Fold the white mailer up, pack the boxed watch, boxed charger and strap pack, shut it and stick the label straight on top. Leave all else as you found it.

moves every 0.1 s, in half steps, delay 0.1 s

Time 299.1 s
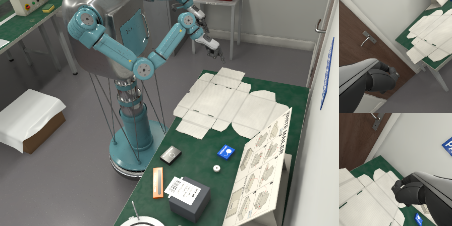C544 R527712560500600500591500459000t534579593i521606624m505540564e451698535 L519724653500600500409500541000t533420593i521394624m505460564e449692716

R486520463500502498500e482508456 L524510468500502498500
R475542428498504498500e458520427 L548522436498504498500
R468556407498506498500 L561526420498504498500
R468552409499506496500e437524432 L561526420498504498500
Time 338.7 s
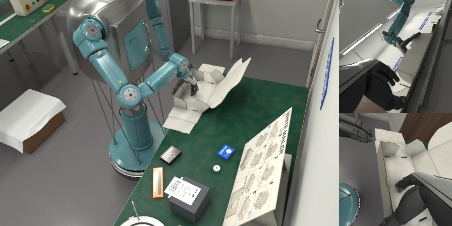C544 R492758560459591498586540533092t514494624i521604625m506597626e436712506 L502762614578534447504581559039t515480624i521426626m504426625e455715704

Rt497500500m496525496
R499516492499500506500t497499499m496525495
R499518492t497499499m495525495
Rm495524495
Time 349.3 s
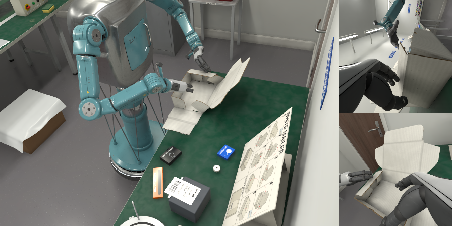C544 R489734545504555584594526478096t515488623i521604625m504606625e394716496 L526746587554557438529557577040t515481624i521426626m504426625e485707699

R520510469528518481500
R520510469528518481500
R519510473528518481500
R516510481530518481500
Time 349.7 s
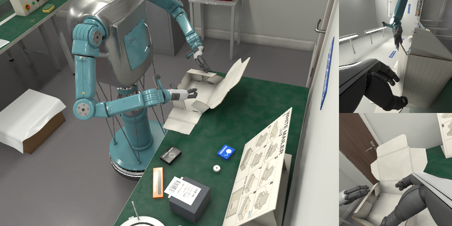C544 R494735539522535591594518471096t515488623i521604625m504606625e388719501 L526746587554557438529557577039t515481624i521426626m504426625e485707699

R514514480530516479500 Li501503499
R519522475527514476500
R521528473522510480500
R513530486512506488500
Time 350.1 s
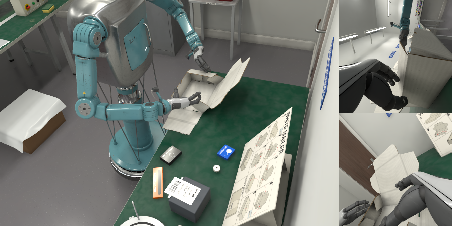C544 R498739534534512593593510464096t515488623i521604625m504606625e388726512 L526746587554557438529557577039t515481624i521426625m504426625e485707699

R500524500
R486516508
R480508509
R475506512
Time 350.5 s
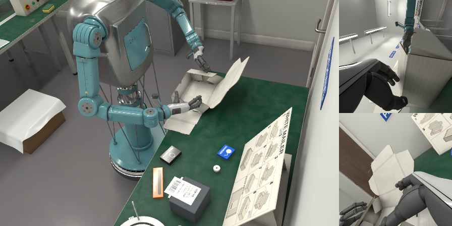C544 R496742535536510593593509463096t515488623i521604625m505607625e387728516 L526746587554557438529557577039t515481624i521426625m504426625e485707699

R475508512500498500500
R476514510499498496500
R478520508494498487500m498500500
R480528507492496478500
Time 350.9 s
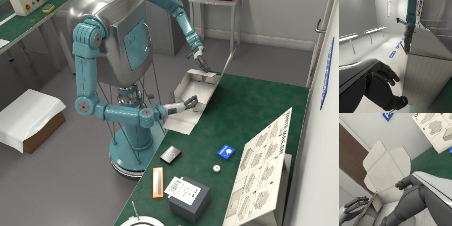C544 R491744537536510593593503464096t515488623i521604625m506606625e383728520 L526746587554557438529557577039t515481624i521426625m504426625e485707699

R483532505489494470500 Li500503500
R485536503488494467500m497500500
R489532506489500472500
R494520511495512485500m496501500
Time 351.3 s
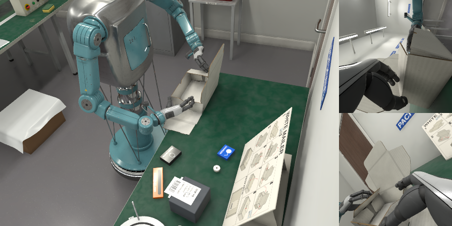C544 R488750538535510593592479467096t515488623i521604625m506605625e387731528 L526746587554557438529557577039t515481624i521427625m504426625e485707699

R497510516500524498500e471504546
R501504518501530504500m495501499e458500541
R501504514501528504500e464496532
R502504509
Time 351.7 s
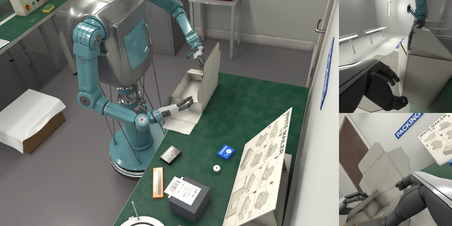C544 R488751541552510585584478451096t515487623i521604625m505606625e380732536 L526746587554557438529557577039t515481624i521427625m504426625e485708699

Rm496502500
hold
hold
R506502499503502505500t501503501i500499500m497499500 L503504486511502496500
R508502499503502507500t501506502m499499500 L503504474522504492500
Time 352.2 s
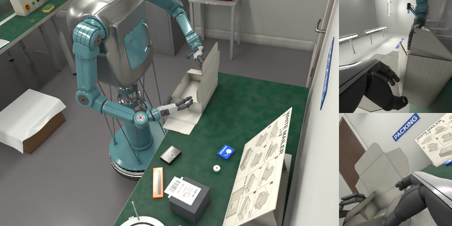C544 R488751542554510584583478449096t515487622i521604625m504606625e380731537 L525747587554557438529556577039t515481624i521427625m504426625e486707698

R511500498505502507500t501510503i500496501m500498500 L503506474529504487500i501500500
R509500498505500507500 L501512484533502484500i500499500
R508502499503500507500m499499500 L500514490533502484500i500498500
R506502501t500503501i500503499m498500500 L501516492533502484500i500498500
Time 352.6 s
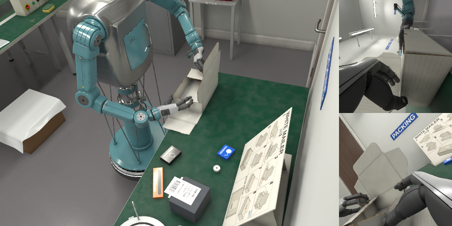C544 R489751541554510584584481448092t515493624i521596627m506603625e379731536 L526748583558562448535539585038t515481624i521429625m504426625e490707696

Rt500501500i500505499 L503520492533502486500i501498500
Rt500499500 L503522492532502490500i501498500
L503526494527502495500
Rt500495499i500505499m498502500 L502530498522504500500
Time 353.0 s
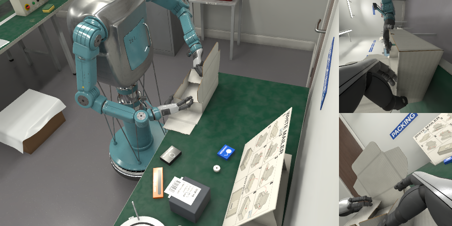C544 R489751542554510584584482448091t515494625i521599626m506602625e379731536 L526752582564567463540512591040t515481624i521425625m504426625e496706690

Rm497502500 L500532498518504501500
L500526500514504501500
Rm496503500 L502516500i500502501
Rm496503499
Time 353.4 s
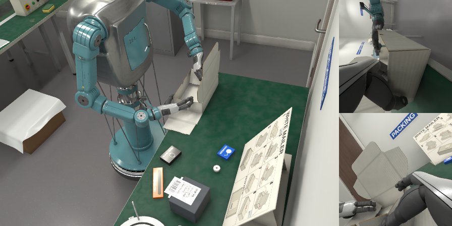C544 R489750542554510584584482448096t515491624i521603625m506602626e379731536 L526757582564571469542502591040t515481624i521425625m504426625e499705687

Rm496503499
R502500500500500500500m496503499 Li500503500
hold
R502502498m496503500
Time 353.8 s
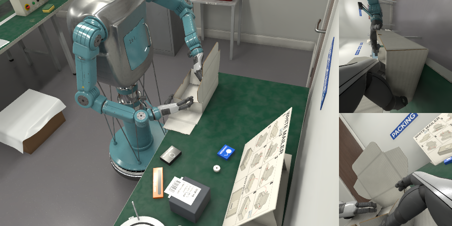C544 R489750542554510584584481448096t515490624i521603625m504603625e379731536 L526758582563571470542501591040t515481624i521425626m504426625e499705687

hold
Li501503499
hold
R502504498501500504500m497503499 L500504500502500500500
R503504496503502505500 L500506500
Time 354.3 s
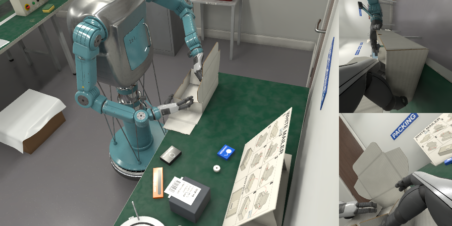C544 R489750542554510584584481449096t515490624i521603625m504603626e379731536 L526758582563571470542501591039t515481624i522426625m504426625e499705687

R501506496503502505500 L500506500502500500500
Li499502500
hold
hold
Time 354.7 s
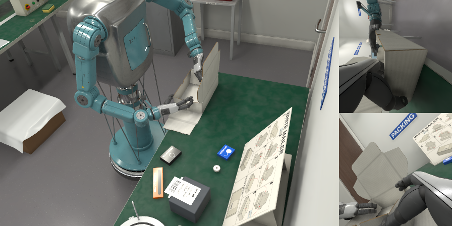C544 R489750541554510583583482448096t515490624i521603625m504604625e379731536 L526758582563572470542500591039t515481624i521427625m504426625e499705686

L504504503t500496500i500501500m500504500
L505506507t500495500i501500500m500505500
L505506507t500495500
L505504507t500496500m500505500
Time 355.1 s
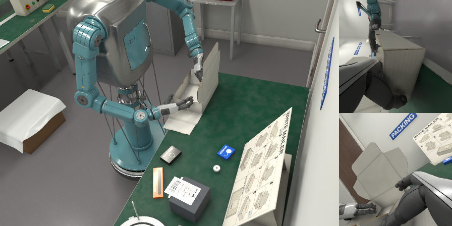C544 R489750541554510583583482448096t515490624i521603625m504604625e379731536 L527759583563572470542500591033t515476624i521426625m504430625e499704687

L505504507t500496500m500505500
Rm496502500 L507506507t500496500m500499500
L507506507t500496500m500499500
L507504507t500496500
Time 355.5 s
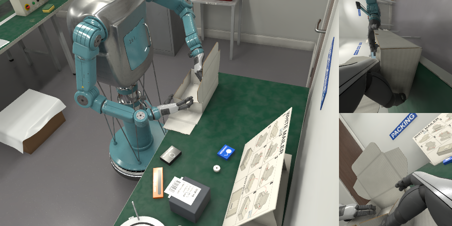C544 R489750541554510583583482448096t515490624i521603625m504604625e379731536 L527760584563572470542500591029t516472624i522426625m504430626e499704688

L507504505t500496500
L507506505t499496500i499501500
Rm496501500 Lt499497500i499501500
L505504505t500496500i500501500
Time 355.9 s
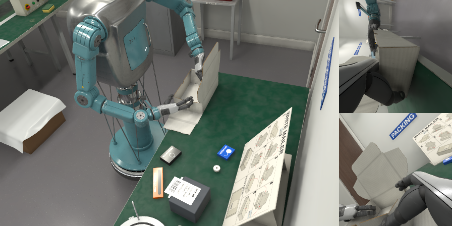C544 R489750541554510583583482448096t515490624i521603625m504604625e379731536 L528760585563571470542501591026t515468624i521424626m504429626e499703688

Lt500496500
Li500501500m500502499
Lt500496500
Rm496500500
